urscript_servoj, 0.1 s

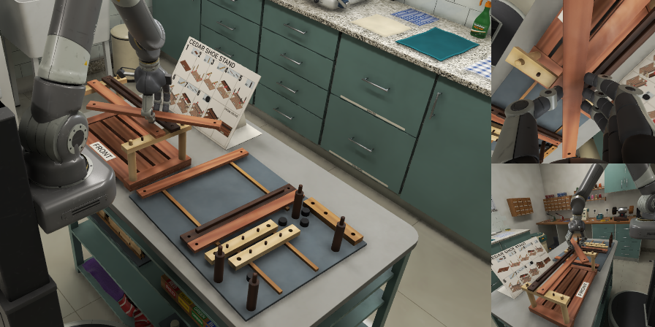R joints -25 23 6 120 -10 34 -16, 489 252 239, 12 9 -99, 77 62 15, 33, tips 0 -29 175, 30 27 177, 0 27 177, -30 27 178. Torso joints 873. Base. Camera -329 -988 1131, 57 57 -59, 74 -67 8
servoj([-0.4311, 0.3977, 0.0990, 2.0916, -0.1816, 0.5859, -0.2805])
rq_move(200)
set_thumb([0.000, -0.029, 0.175])
set_index([0.030, 0.027, 0.177])
set_middle([0.000, 0.027, 0.177])
set_ring([-0.030, 0.027, 0.178])
set_torso([0.873])
set_base([0.000, 0.000, 0.0000])

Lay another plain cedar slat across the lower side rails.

servoj([-0.5953, 0.4112, 0.0270, 2.0662, -0.2065, 0.5973, -0.0078])
rq_move(226)
set_thumb([0.000, -0.008, 0.167])
set_index([0.030, 0.017, 0.174])
set_middle([0.000, 0.016, 0.174])
set_ring([-0.030, 0.016, 0.174])
set_base([0.000, 0.000, 0.0004])
